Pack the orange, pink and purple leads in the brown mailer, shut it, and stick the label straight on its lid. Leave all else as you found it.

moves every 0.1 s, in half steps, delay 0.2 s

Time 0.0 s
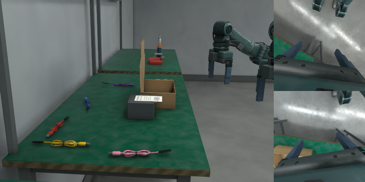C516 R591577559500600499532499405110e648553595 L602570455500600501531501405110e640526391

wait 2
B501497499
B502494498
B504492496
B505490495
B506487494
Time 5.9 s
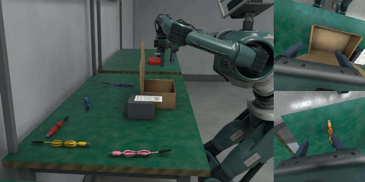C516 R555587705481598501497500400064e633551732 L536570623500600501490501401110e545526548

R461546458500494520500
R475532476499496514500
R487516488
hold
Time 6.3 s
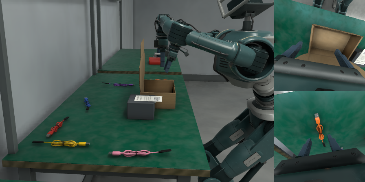C516 R547596697468595500501501400054e631547732 L536570623500600501490501401110e545526548

hold
hold
hold
hold
R499500502
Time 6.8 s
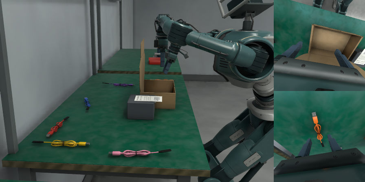C516 R546597696466594499502500400054e631546732 L536570623500600501490501401110e545526548

hold
R500500503
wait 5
R500498500
R500498503
R500498503
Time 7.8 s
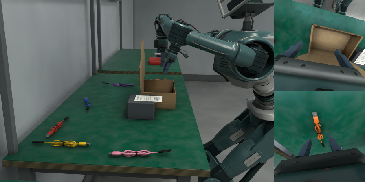C516 R546597696466594499502500400054e631547732 L536570623500600501490501401110e545526548

R500498503500502500500
R502498504
R502498504500502500500e503498500 Le500502500
R502498504500502500500e501496498
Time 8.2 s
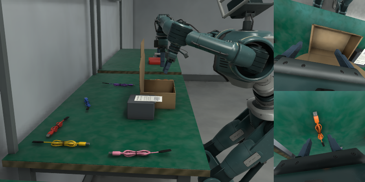C516 R546597696466594500501500400054e631547732 L536570623500600501490501401110e545526548

R502494504e503496500 Le500500500
R503498502500502500500e503502500
R503496502500502500500e503504500
R503498502498502499500e503504500 Le499500502
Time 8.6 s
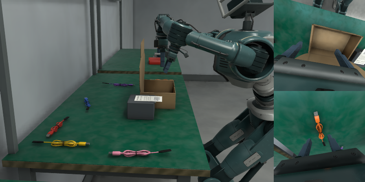C516 R547596697466594500500500400054e632547732 L536570623500600501490501401110e545526548

Re503502500 Le498500499
R500498503500502500500e500502500
R502496501500502500500e500502500
Re500500500
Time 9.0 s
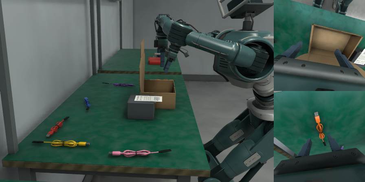C516 R547595697466594500499499400054e633548732 L536570623500600501490501401110e545526548

R500496500e502502501
R500496500499502502500e500506500 Le498498499
R500496500e499506502
R500494497e496504499
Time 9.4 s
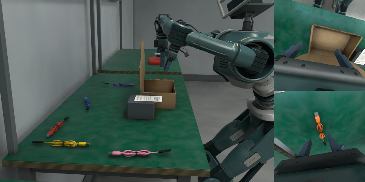C516 R547595697466594500498499400054e633549732 L536569623500600501490501401110e545526548

R500496497e496502502
R500498497e496504499
R498496499e496504499
R498496499e497504500
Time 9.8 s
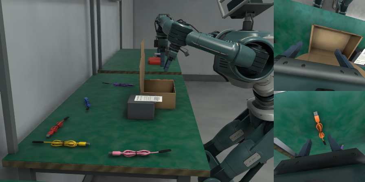C516 R547594697465594500497499400054e633549732 L536569623500600501490501401110e545526548

R498496499e497506500
Re494506501
R498496499501500498500e496496499 Le502500501
hold
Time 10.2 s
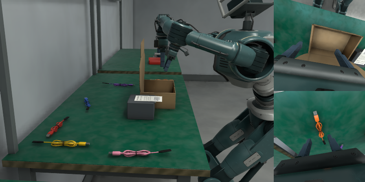C516 R547593697465594500497499400054e632550732 L536570623500600501490501401110e545526548

R498496499
hold
hold
R500498500
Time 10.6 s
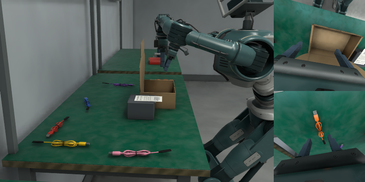C516 R547592696466594500498500400054e631550732 L536570623500600501490501401110e545526548

hold
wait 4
R501500498
hold
hold
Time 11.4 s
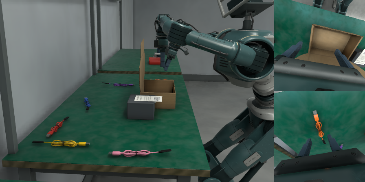C516 R547592696466594500498500400054e631550732 L536570623500600501490501401110e545526548

hold
R497512498 L498502483
R494524498 L493506462500500503460
R490542497502498501500 L489510432499498504460
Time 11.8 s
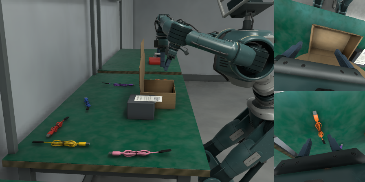C516 R547592696466594500498500400054e631550732 L536570622500600501490501401110e545526548

R485554496 L484514408499498504460
R484558495 L481516388501498506460
R485554496 L479516382501498506465e516510385
R488542499 L480514377500498507500
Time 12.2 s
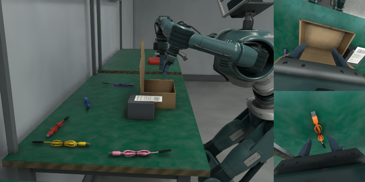C516 R544602695466594501498500400054e629552732 L533572607496600501491500400084e544527535

R490528500500500500463 L481514378500498507500
R494516501 L481514378500498507500
L481512378500498507500
L481512378498498506500
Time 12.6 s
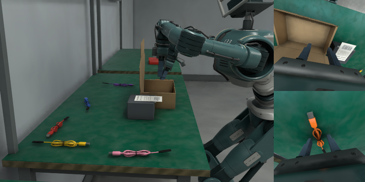C516 R542610695466594500498500400046e627557732 L529575581491600501492501400053e549530511

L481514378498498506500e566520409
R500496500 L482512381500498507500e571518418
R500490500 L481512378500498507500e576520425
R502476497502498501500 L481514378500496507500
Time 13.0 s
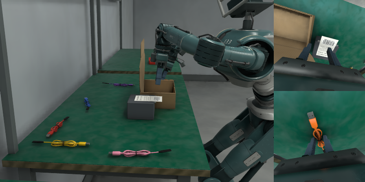C516 R542610695466594500498500400027e627557732 L525578556486599501494500400053e561536490

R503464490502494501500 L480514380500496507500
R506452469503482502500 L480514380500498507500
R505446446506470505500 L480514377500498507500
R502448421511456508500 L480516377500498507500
